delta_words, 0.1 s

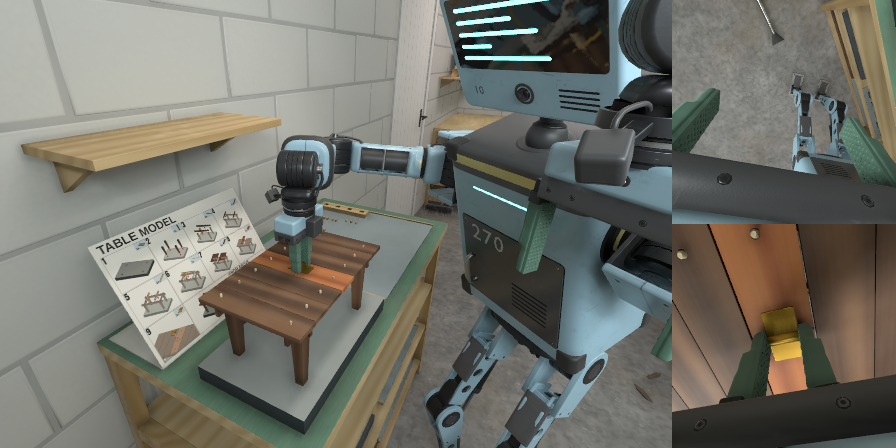R -70 400 647, 0 100 0, 47 0 88, 27. L 220 181 247, 0 100 0, -39 0 92, 110. Base. Camera 621, 1 43 90, 100 -1 0

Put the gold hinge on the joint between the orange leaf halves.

R right 0 tipaway 0 open 19 L right 0 B500500500
